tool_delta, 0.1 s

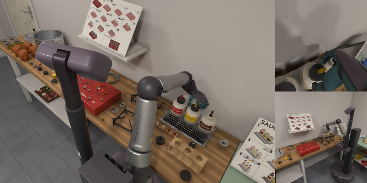R 396 797 817, 0 100 0, 100 0 -10, 63, tips 15 8 124, 24 86 125, 7 86 125, -10 40 66, -22 39 60. Base. Camera 942, 3 65 76, 100 -5 0

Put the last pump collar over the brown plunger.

R498498460500501484501t500499500i500500500m500500500r500500499l500500500 B500500500
